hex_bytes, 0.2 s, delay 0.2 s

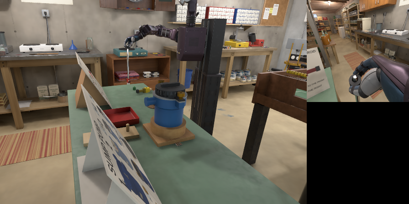R -193 167 1556, -31 72 -62, -90 -1 44, 24, tips 11 20 105, 20 55 105, 5 56 105, -9 36 47, -18 35 43. Base. Camera 1245, 1 37 93, 100 -3 0

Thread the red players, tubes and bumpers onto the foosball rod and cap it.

6727FC999800800800E31800800800800800800800800800800800800800800800800800800
